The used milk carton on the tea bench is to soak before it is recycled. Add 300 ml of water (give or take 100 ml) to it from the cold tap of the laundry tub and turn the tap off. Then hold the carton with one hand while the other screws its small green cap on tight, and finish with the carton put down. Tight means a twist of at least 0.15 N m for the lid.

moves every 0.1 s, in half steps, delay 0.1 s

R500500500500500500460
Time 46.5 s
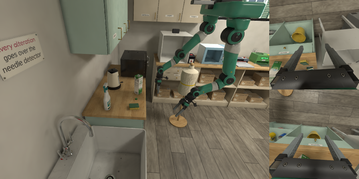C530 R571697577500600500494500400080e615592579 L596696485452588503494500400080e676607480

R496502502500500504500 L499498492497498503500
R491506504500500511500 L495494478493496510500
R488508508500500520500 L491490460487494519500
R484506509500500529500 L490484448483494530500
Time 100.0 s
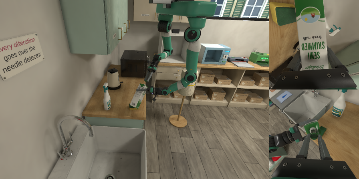C530 R534647540458570442438525575026e595598624 L515667526409525535459429443067e612609490

R502494499502494505500
L499498498497500503500
hold
hold
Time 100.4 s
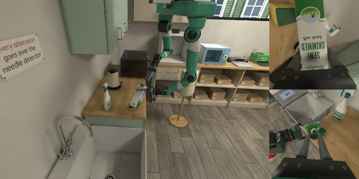C530 R534645540458569442434521572026e595597625 L515667526409524534460428444067e612609490

hold
R493514490
R486524480
R481532473
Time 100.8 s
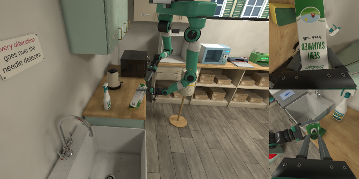C530 R534646539458570442434521572026e595597625 L515667526409524534460428444067e612609490

R482530475
R486520484
hold
hold
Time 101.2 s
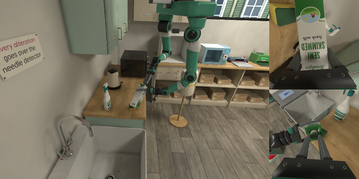C530 R531651535458569442434521572026e592600621 L515667526409524534460428444067e612609490

hold
hold
R499502498
R498506496
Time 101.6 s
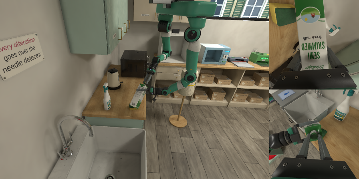C530 R531651535458570442434521572026e592601620 L515667526409524534460428444067e612609490

R497508493
R495508494
R495506494
R495508494
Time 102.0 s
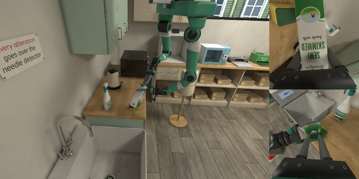C530 R530652534458570442434521572026e591601620 L515667526409524534460428443067e612609490

R500498500 L500498500
hold
hold
hold
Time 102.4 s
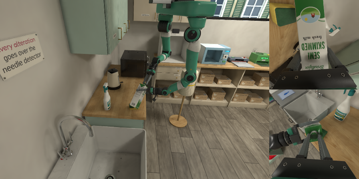C530 R530652534458570442434521572026e591601620 L515667526409524534460428444067e611609491

hold
hold
R501498502
hold
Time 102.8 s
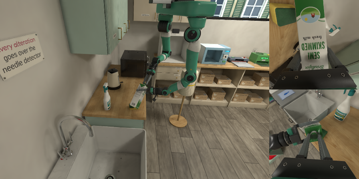C530 R530652534458569442434521572026e591601620 L515667526409524534460428444067e611609490

R501496502
R501498502
hold
hold
